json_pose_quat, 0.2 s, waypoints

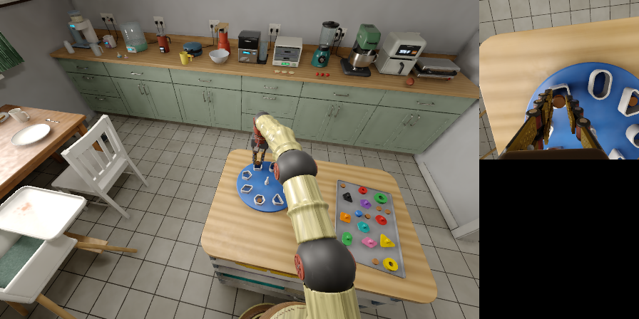R 771 364 83, 1 0 -100, 6 -100 0, 23. Base. Camera 56 223 915, 62 22 -75, 33 -94 0
{"arm": {"position": [0.771, 0.364, 0.083], "rotation": [0.000, 0.999, 0.032, 0.004], "gripper": 0.023}, "base": [0.000, 0.000, 0.000]}

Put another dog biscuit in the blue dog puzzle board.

{"arm": {"position": [0.772, 0.363, 0.068], "rotation": [0.000, 1.000, 0.029, 0.003], "gripper": 0.021}, "base": [0.000, 0.001, 0.000]}
